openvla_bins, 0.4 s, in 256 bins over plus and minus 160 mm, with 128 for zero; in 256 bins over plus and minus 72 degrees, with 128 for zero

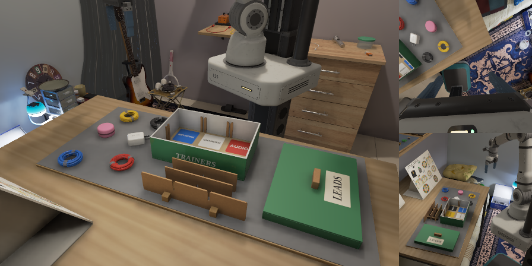R -251 -334 872, 1 84 54, -65 -41 64, 110. Camera 456, -1 -84 -54

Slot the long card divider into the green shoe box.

133 136 120 128 123 125 162
